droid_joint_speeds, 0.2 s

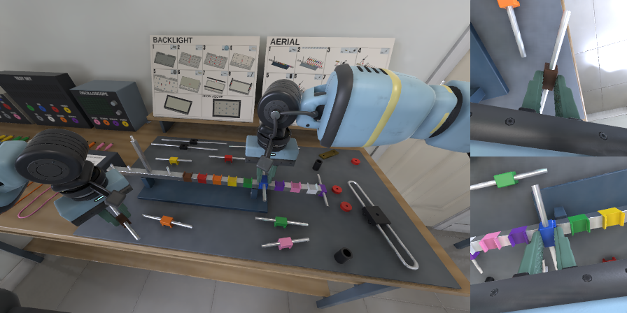R joints 135 19 -99 96 -77 84 -105, 494 -43 106, 2 1 -100, 1 100 1, 17. L joints 128 75 -98 133 92 -88 117, 373 318 52, 1 -1 -100, -86 52 -1, 17. Torso joints 373. Base. Camera 208 8 432, 74 8 -66, 10 -99 0

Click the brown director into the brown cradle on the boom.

[0.10, 0.01, 0.09, 0.01, 0.09, 0.11, 0.00, 1.00, 0.09, 0.02, 0.11, 0.02, 0.14, -0.13, 0.01, 1.00, 0.001, 0.000, 0.000, 0.00]
